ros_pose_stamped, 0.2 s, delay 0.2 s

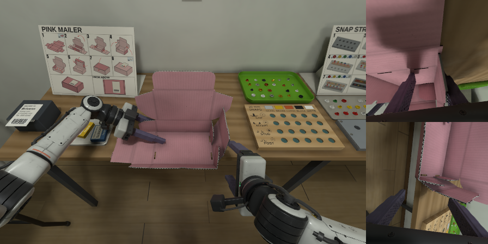R 407 -146 873, 76 3 -65, 65 -1 76, 100. L 552 81 819, 2 -82 -57, 100 3 -1, 54. Base. Head 0 49. Camera 147 0 1350, 66 0 -75, 0 -100 0
right_pose: {position: {x: 0.4066, y: -0.1455, z: 0.8730}, orientation: {x: 0.641, y: 0.645, z: 0.305, w: 0.284}}
right_gripper: {position: 0.0998}
left_pose: {position: {x: 0.5518, y: 0.0814, z: 0.8188}, orientation: {x: 0.614, y: 0.637, z: -0.328, w: 0.330}}
left_gripper: {position: 0.0535}
base: {forward: 0.0000, left: 0.0000, turn_left: 0.000}
head: {pan: 0.001, tilt: 0.852}

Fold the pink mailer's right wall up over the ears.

right_pose: {position: {x: 0.4115, y: -0.1049, z: 0.8726}, orientation: {x: 0.703, y: 0.570, z: 0.265, w: 0.333}}
right_gripper: {position: 0.0878}
left_pose: {position: {x: 0.5469, y: 0.0828, z: 0.8031}, orientation: {x: 0.622, y: 0.640, z: -0.319, w: 0.321}}
left_gripper: {position: 0.0525}
